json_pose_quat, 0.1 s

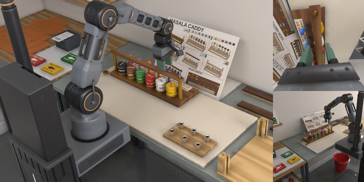R 500 -24 189, 1 0 -100, -100 -9 -1, 39. Base. Camera -656 -1101 1096, 56 62 -55, 70 -71 -9
{"arm": {"position": [0.500, -0.024, 0.189], "rotation": [0.004, -0.738, 0.675, -0.004], "gripper": 0.039}, "base": [0.000, 0.000, 0.000]}

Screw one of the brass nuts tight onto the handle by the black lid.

{"arm": {"position": [0.498, 0.004, 0.195], "rotation": [0.004, -0.807, 0.590, -0.003]}}
